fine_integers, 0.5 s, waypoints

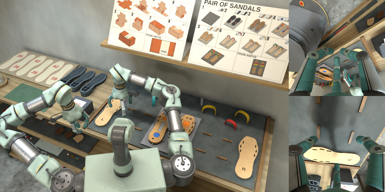R 560 -10 86, 1 2 -100, -60 80 1, 110, tips 0 -63 147, 55 31 147, -55 32 146. L 371 190 160, 6 -17 -98, 67 74 -9, 20, tips 0 18 147, 16 -9 147, -15 -9 147. Base. Camera -508 -20 1076, 75 -8 -65, -13 -99 -2
56039,-981,8564,-9918,29659,195,11030,0,-6307,14688,5464,3147,14662,-5476,3181,14635,37127,19012,16036,10816,28179,-2175,2022,0,1841,14659,1578,-877,14667,-1547,-894,14651,0,0,0

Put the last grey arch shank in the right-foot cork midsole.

56014,-2356,8451,-9409,29633,341,9407,0,-5307,14688,4614,2647,14662,-4526,2581,14635,37129,19027,16030,10815,28176,-2173,2047,0,1852,14682,1586,-888,14664,-1551,-852,14662,-3,2,3
